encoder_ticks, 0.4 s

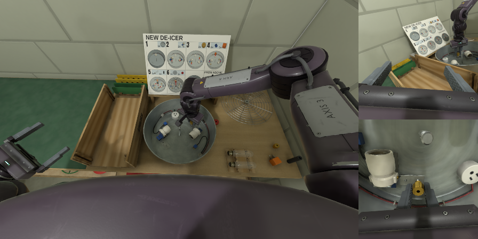R joints 90 8 -124 83 -60 -5 -157, 493 -56 40, 14 -11 -98, 60 80 0, 24. L joints 54 122 -126 112 59 53 -120, 284 435 268, 82 -57 -7, -56 -75 -34, 110. Torso joints 847. Base. Camera 122 5 682, 51 1 -86, 3 -100 0
3074,2143,637,2993,1366,1987,259,24,2659,3434,616,3323,2722,2651,687,110,847,0,0,2048

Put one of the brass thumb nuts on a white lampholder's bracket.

3067,2140,633,2985,1371,1985,256,1,2659,3434,616,3323,2722,2651,687,110,847,0,0,2048
